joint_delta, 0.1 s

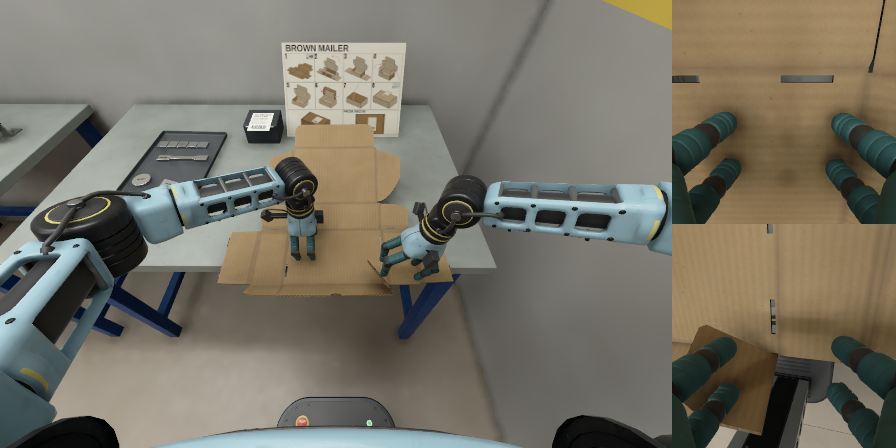R joints 95 53 -116 115 -88 57 -32, 411 -148 911, -1 25 -97, 1 -97 -25, 62, tips 19 -39 131, 19 39 131, -19 39 131, -19 -41 131. L joints 73 22 -92 79 -104 79 58, 504 76 867, 0 0 -100, 100 0 0, 62, tips 19 39 131, 19 -39 131, -19 -39 131, -19 39 131. Torso joints 740. Base. Head 0 52. Camera 125 -1 1433, 61 0 -79, 0 -100 0

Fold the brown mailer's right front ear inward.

R505594509479545518368499t500500500i500500500m500501500r500499500 L491500495493495488495507t500503501i500496501m500498501r500502501 T499 B500500500
